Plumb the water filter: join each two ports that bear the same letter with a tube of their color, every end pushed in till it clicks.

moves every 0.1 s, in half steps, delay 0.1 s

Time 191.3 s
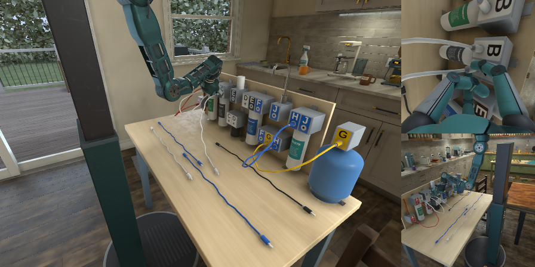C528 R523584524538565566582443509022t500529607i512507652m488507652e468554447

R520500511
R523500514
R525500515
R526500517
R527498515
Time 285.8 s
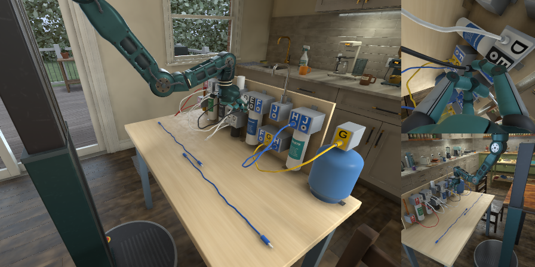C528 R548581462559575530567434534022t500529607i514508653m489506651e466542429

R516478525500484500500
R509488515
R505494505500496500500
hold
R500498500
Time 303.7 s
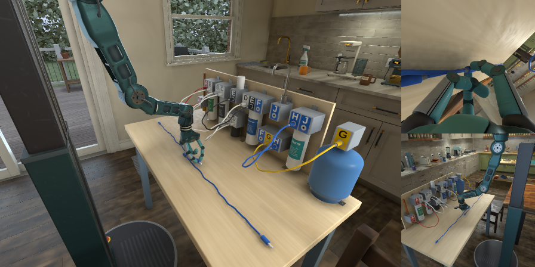C528 R494636441539572443541431440022t500529607i512507652m487507652e432556423

R498428460500464500500
R508434463500462500500
R521442468500462500500
R530448473500460500500
R538452475498460501500
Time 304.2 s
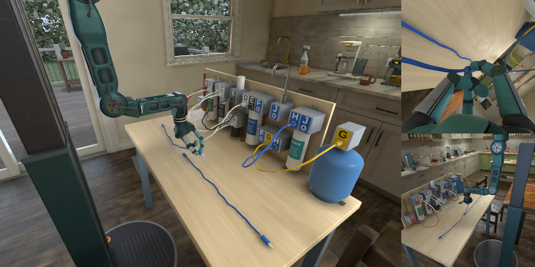C528 R498620432555573461559432456022t500529607i512507652m487507652e420558413

R543458478498462501500
R548460482499462502500
R553460487499462502500
R559458495500462500500
R564456500500462500500
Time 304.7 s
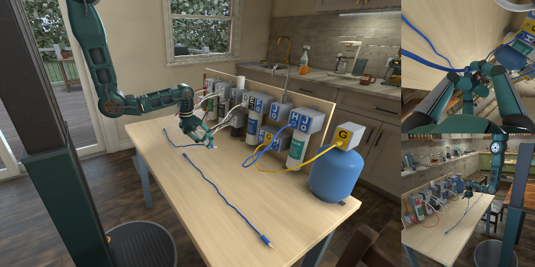C528 R511609429564574481571433479022t500529607i512507652m487507652e424558414

R570452508498460499500
R575452515498460501500
R581450523498462501500
R586448529499462502500
R587448531500462500500
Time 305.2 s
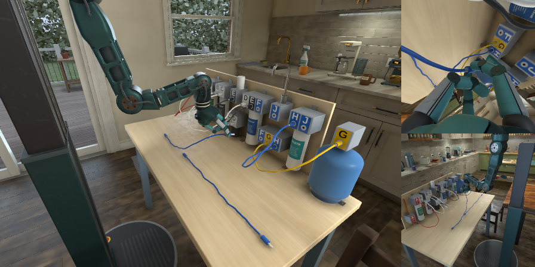C528 R533595435566575506574433508022t500529607i512507652m487507652e442554417

R588446533500462500500
R588446533500462500500
R588446533499462502500
R581450530499464502500
R573454527500468500500
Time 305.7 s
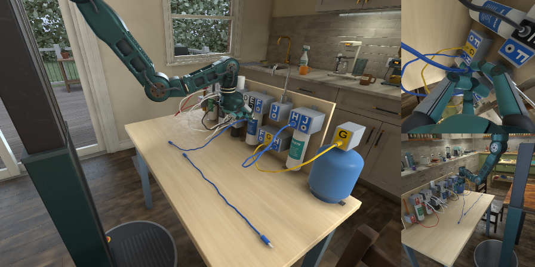C528 R555582444560575527568434532022t500529607i512507652m487507652e467543421

R558466522500474500500
R543474517500482500500
R523484508500490500500
hold
R498500499
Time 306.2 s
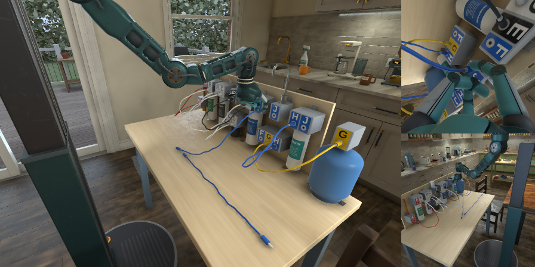C528 R562577447556575534564434539022t500529607i512507652m487507652e477534422

hold
hold
hold
R500504500
R500512500e500512500
R500526500e500528500
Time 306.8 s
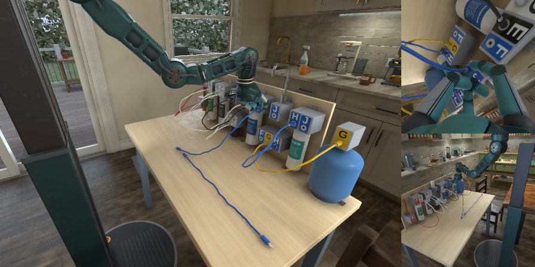C528 R562578447556575534564434539022t500529607i512507652m487507652e477535422

R500540500e500542500
R500550500e500546500
R500556500e498546499
R500550500e498544499
R500544500e500544500
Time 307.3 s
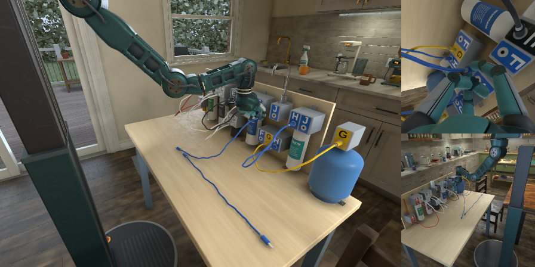C528 R562590447556575534564434539022t500529607i512507652m487507652e477546422

R500542500e500544500
R500542500e500544500
R500544500e500544500
R500542500e500544500
R500544500e500544500
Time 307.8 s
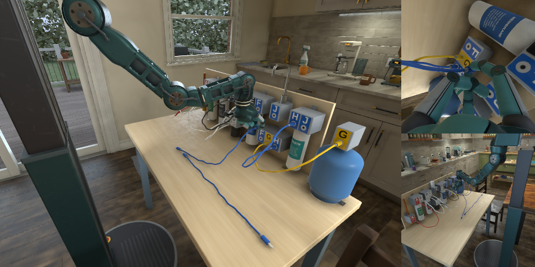C528 R562601447557575534564434539022t500529607i512507652m487507652e477558422

R500544500e500544500
R498544499e500544500
R498536499e500542500
R500524500e502538501
R500510500
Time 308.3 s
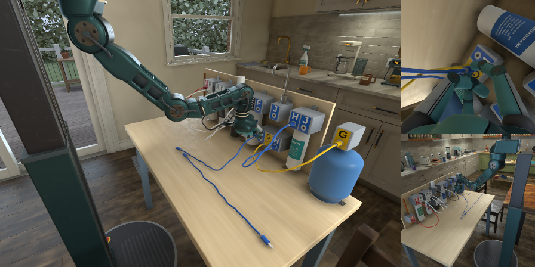C528 R562611447556575534564434539022t500529607i512507652m487507652e477568422

hold
hold
hold
hold
R499502502
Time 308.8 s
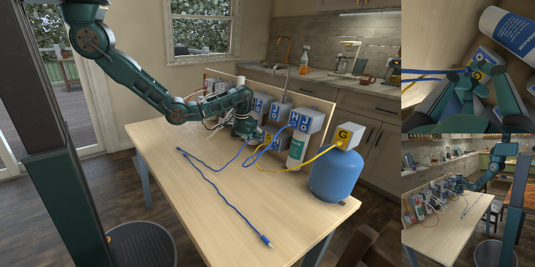C528 R562612447556575534564434539022t500529607i512507652m487507652e477569422

hold
hold
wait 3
R501508504501500498500
R501518511503502497500
R499526518503504497500
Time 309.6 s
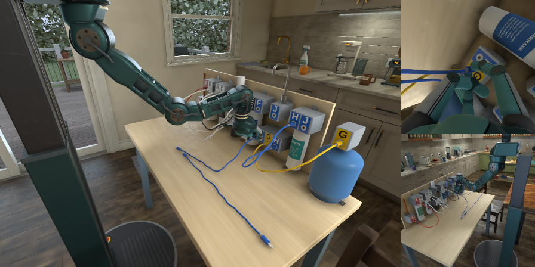C528 R562614448557574534564433538022t500529607i512507652m487507652e476570423

R501526519503504497500
R504522518501502496500
R505514514
R508508510501500498500
R511502507
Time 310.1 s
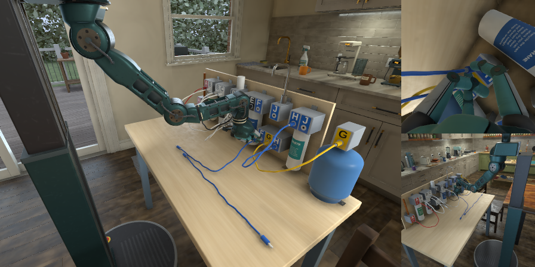C528 R563618452560573534563431536022t500529607i512507652m487507652e476570424

R511500507
R511498507
R509500504
R507500504
R503500503
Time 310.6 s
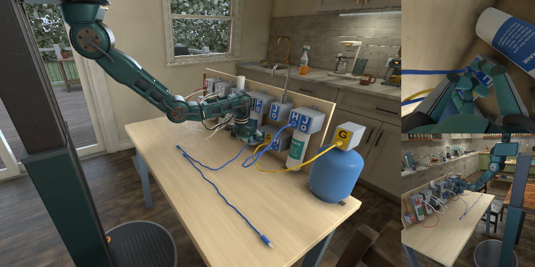C528 R566619453560572534563431536022t500529607i512507652m487507652e478568425

hold
hold
hold
R509500504
R516500510
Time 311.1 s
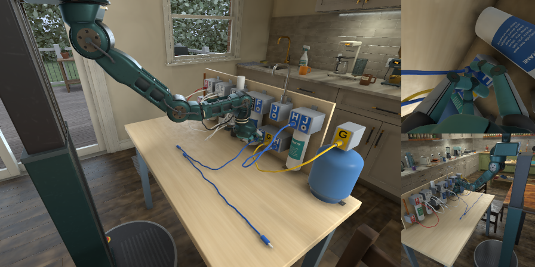C528 R566619453560572534563431536021t500529607i512507652m487507652e478567426

R521498514
R525500515
R527500515
R532498519
R530496518
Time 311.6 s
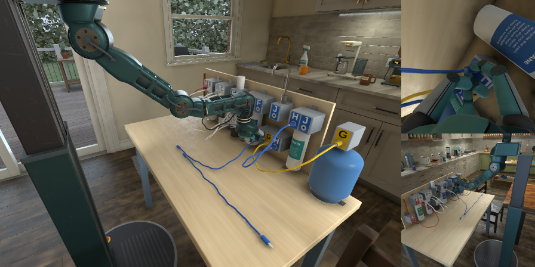C528 R569619455559573534563432536021t500529607i511507651m488507651e483562427

hold
R516502510
R513504512
R516506510
R516508508
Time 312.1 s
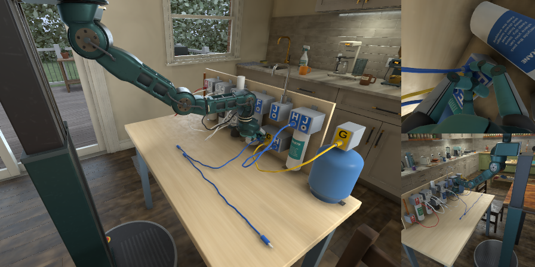C528 R570618456560573534563431536020t500529607i511506651m488507651e483561428

R517506506
R517504506
hold
R516504508
R509504504
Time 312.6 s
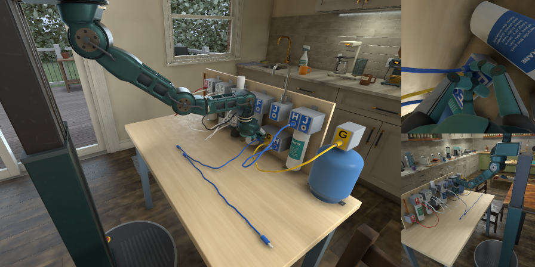C528 R570618456559573534563431537021t500529607i511506651m488507651e483561427

R504504501
R497504497
R489504493
hold
hold
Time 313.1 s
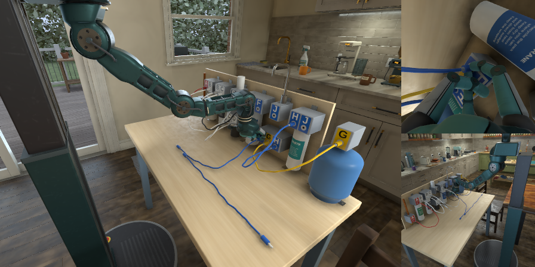C528 R570617456561571535561430536017t500529607i509505650m491505650e481564427

R491512496i483490488m517490489
Ri484491489m515491490
hold
Ri500500498m499500498
Ri512507499m488507499
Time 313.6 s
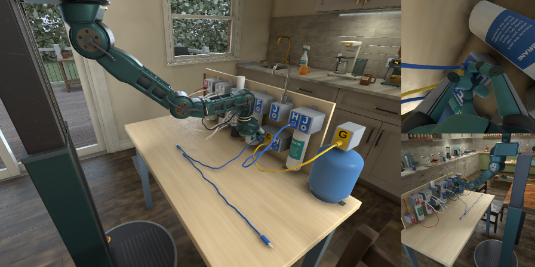C528 R569616456561571535561429536014t500529607i507504650m492505650e481565427

hold
Ri512507498m488507498
Ri507504501m493504501
Ri501501503m499500503
Ri498499504m503498504
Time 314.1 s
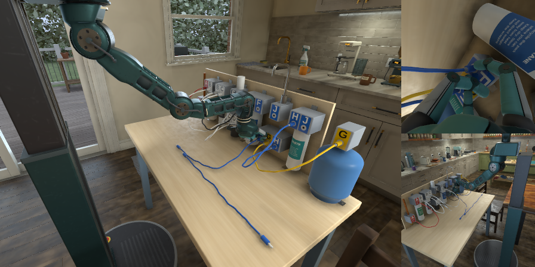C528 R568618455560572534562431536035t500529607i521512648m479512648e480565426

R500500500t500500499i496498503
hold
Rm502499501
Rt500500501
Rt500500501
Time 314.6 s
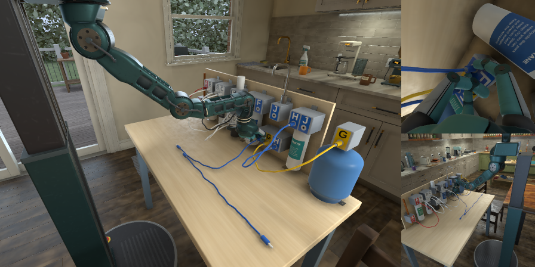C528 R568618455560572534562431536029t500529607i517510652m483510653e480565426

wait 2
R499502498
R497504497500498500500
R495506497500496500500
R497506497500496500500
hold
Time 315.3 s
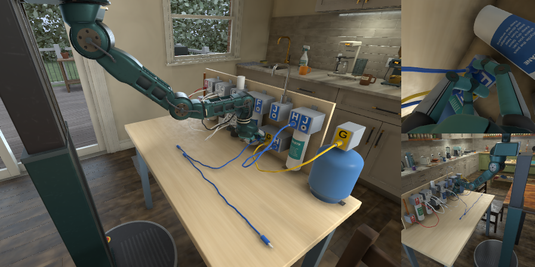C528 R568619454559572536562431537029t500529607i517510652m483510653e480566426

hold
hold
R498500499i481489492m518490493
Ri480488491m521488490
Ri480488489m521488488
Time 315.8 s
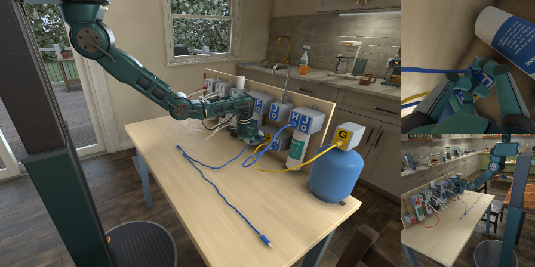C528 R568619454559572536561431538023t500529607i513507652m487508652e480566426

Ri477487484m524486483
hold
hold
Rm523487484
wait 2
Ri489494492m514492491
Ri492495492m513493491
Ri496497494m511494492
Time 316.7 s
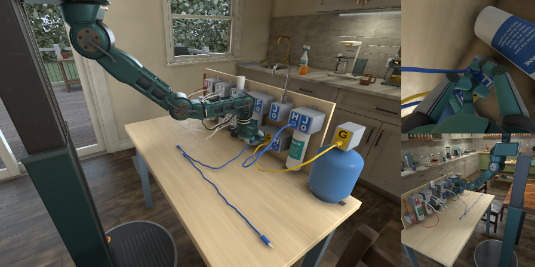C528 R568620454559572536562431538023t500529607i514508650m487507651e480566426

R498500499i497498494m510494492
Ri497499496m508495494
Ri498499499m506496496
hold
hold
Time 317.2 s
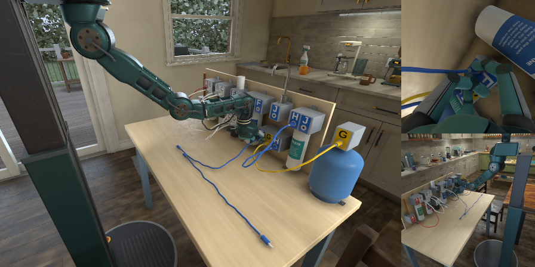C528 R568620454559572536562431538024t500529607i516509649m488507650e480566426

Ri499500504m496502504
Ri498499504m493504506
Ri496498503m493504506
Ri498499501m496502503
R497498497i499500498m502499498
R477494484i501501496m504498497
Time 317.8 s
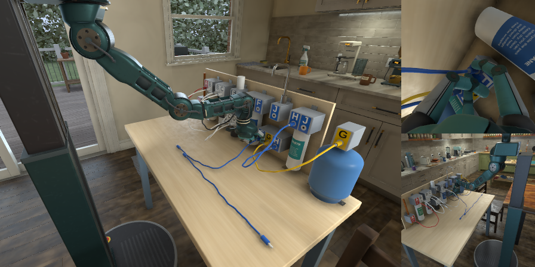C528 R567619454559572536562431538029t500529607i514508654m481511656e479566426

R451490466500498500500i505503497m504498497
R433496449500488500500i505503496m502499498
R425508439500476500500i501501500
R427520431500466500500i498499502
R429526430502462501500m499500500
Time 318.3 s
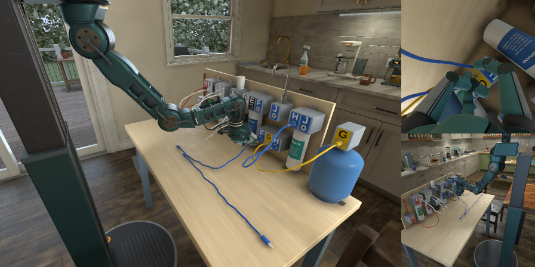C528 R553619443555572542557431544028t500529607i518510650m486508652e466579417

R431528430502460501500i498499502
R433526433500460500500
R438524436500462500500
R444522444500468500500
R456518455500474500500
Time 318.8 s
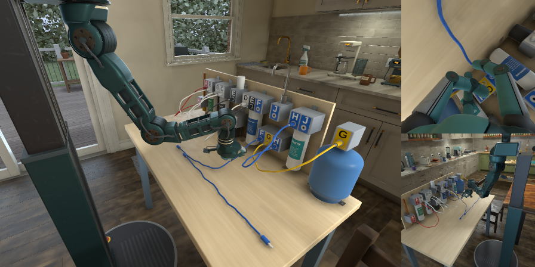C528 R535626426537572559539430560027t500529607i516509652m485509652e455585408

R467514467498480499500
R482508481498488499500
R493504494500496500500
hold
hold
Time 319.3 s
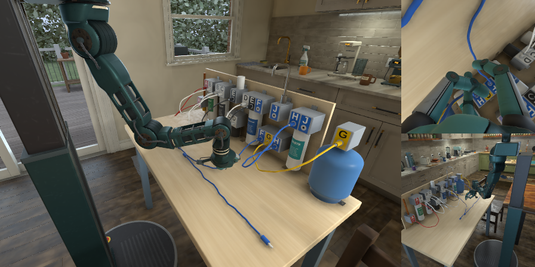C528 R529628421530572563531430565027t500529607i516509652m485509652e453586406

R500498500
R500492500e500494500
R500480500e500480500
R500466500e500466500
R500454500e500458500
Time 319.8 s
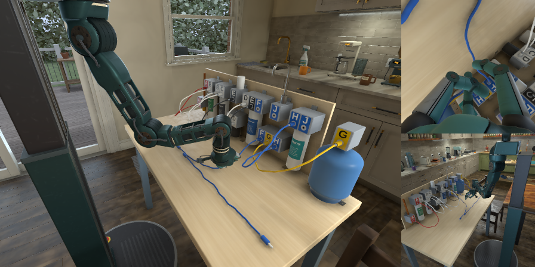C528 R529624421530572563531430565027t500529607i516509652m485509652e453582406

R500446500e502456501
R500448500e502456501
R499454502e500456500
R499458502e500456500
R500460500e500456500
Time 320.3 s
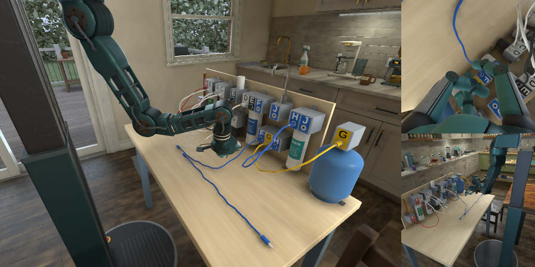C528 R529611421531572563531430565026t500529607i516509652m485509652e453571406

R500456500e500456500
R500456500e500456500
R500456500e500456500
R500458500e500456500
R500456500e500456500
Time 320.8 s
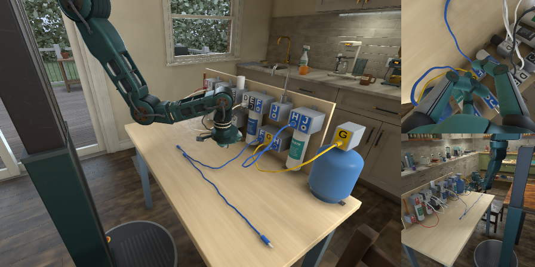C528 R529600421530572563531430565027t500529607i516509652m485509652e453559406

R500458500e500456500
R500466500e498456499
R500480500e498468501
hold
hold
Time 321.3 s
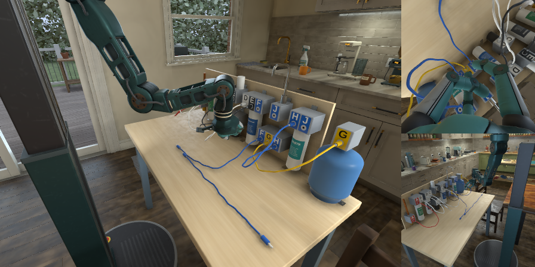C528 R529593421531572563531430565027t500529607i516509652m485509652e453550406

hold
hold
R500498500
R493502504500496500500
R473514516500488500500
R452528527500478500500
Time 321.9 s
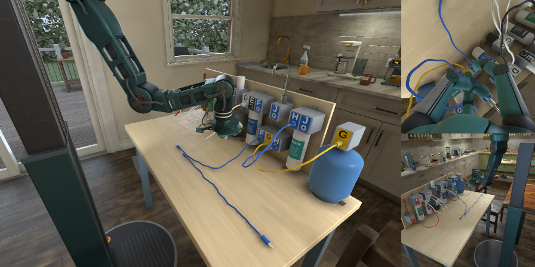C528 R527595422528572564529430566027t500529607i516509652m485509652e452551407

R434540539500468500500
R426544547500464500500
R423546550500462500500
R426546553500462500500
R429546558500462500500
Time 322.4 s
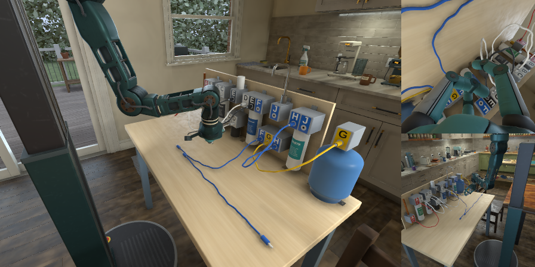C528 R508606434507572569508431572026t500529607i516509652m485509652e440555411

R432546563500462500500
R435544566500462500500
R438542571500462500500
R440542573500462500500
R441542576500462500500
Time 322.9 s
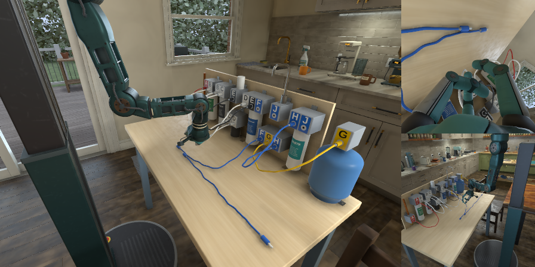C528 R491617451484572567483431570027t500529607i516509652m485509652e433557414

R441542576502462501500
R444540572502464501500
R450536565500468500500
R458532557500472500500
R467524545500480500500
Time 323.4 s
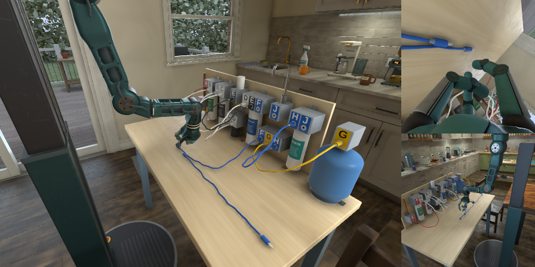C528 R476627468464572559463431562027t500529607i516509652m485509652e433557418

R478516529500486500500
R488508515
R497502505502496499500
hold
R500500500500500500500
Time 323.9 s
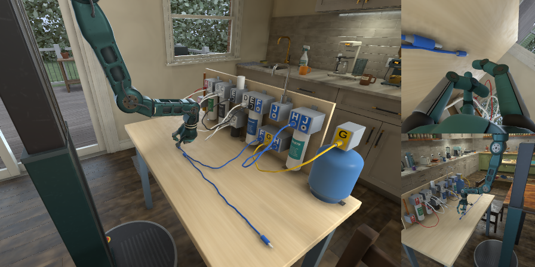C528 R473630473460572557458430558027t500529607i516509652m485509652e434556420

R500500500
hold
R498508501
R494528507
R491544510
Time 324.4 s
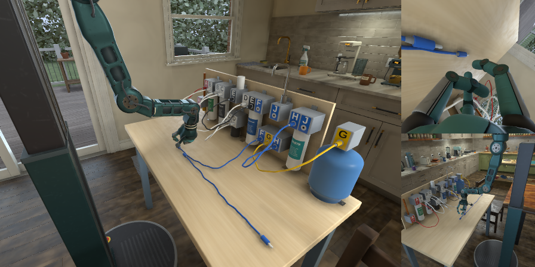C528 R473632473460572557458431559027t500529607i516509652m485509652e434556421

R492550508
R494548507
R497540505
R499528504
hold
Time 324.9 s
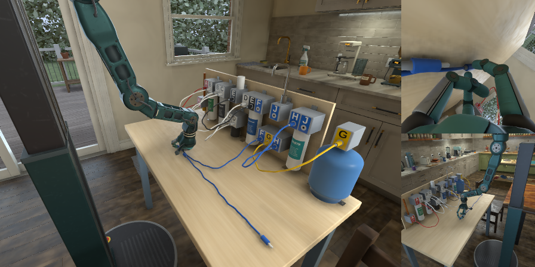C528 R471643475460572557459430559027t500529607i516509652m485509652e439555424

R500504500
Rm499500501
hold
Ri485491495m516491494
Ri479488489m514492495
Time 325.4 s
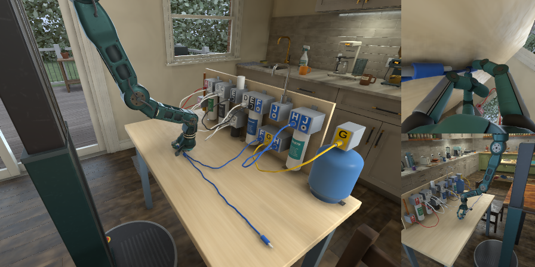C528 R471643475460572557458430559025t500529607i514508652m486508652e439555424

Ri478487486m522488487
Ri477486484
hold
hold
hold
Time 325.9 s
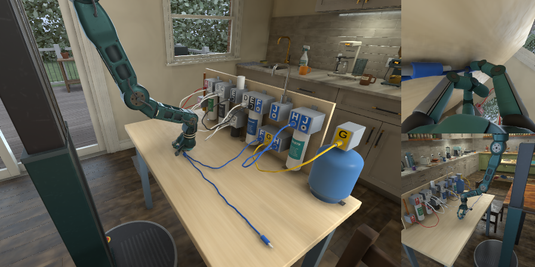C528 R471643475460572557458430558022t500529607i512507652m487507652e439555424

hold
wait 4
R503472497500502500500
R506442491500506500500
R521422475500520500500
R533418459500532500500
